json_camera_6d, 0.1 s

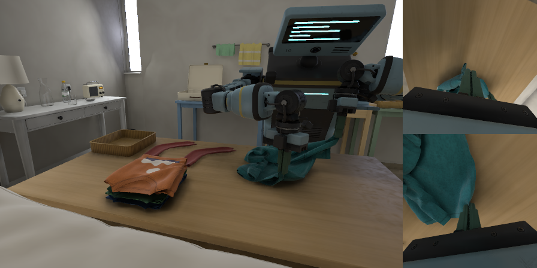R 252 109 703, -2 97 24, 65 20 -73, 2. L 467 0 778, -12 99 12, -30 8 -95, 2. Base. Camera 354, 0 -96 -27
{"right": {"position": [0.252, 0.109, 0.703], "rotation": [0.758, -0.145, 0.636, 0.652, 0.196, -0.732], "gripper": 0.002}, "left": {"position": [0.467, 0.000, 0.778], "rotation": [0.946, 0.149, -0.287, -0.301, 0.084, -0.950], "gripper": 0.002}, "base": [0.000, 0.000, 0.000]}

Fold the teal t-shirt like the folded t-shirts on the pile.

{"right": {"position": [0.245, 0.083, 0.706], "rotation": [0.822, -0.114, 0.558, 0.569, 0.189, -0.800], "gripper": 0.003}, "left": {"position": [0.470, -0.019, 0.765], "rotation": [0.950, 0.133, -0.284, -0.295, 0.071, -0.953], "gripper": 0.002}, "base": [0.000, 0.000, 0.000]}
